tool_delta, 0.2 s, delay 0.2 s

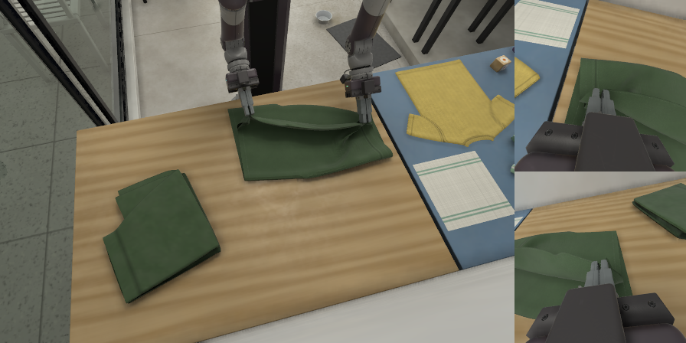R -30 752 587, 23 47 -85, -96 -1 -27, 5. L 337 773 573, 17 64 -75, -98 0 -21, 5. Base. Camera 841, -1 89 45, 100 1 0

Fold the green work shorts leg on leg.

R498500499500501501502 L498500499500501500499 B500500500
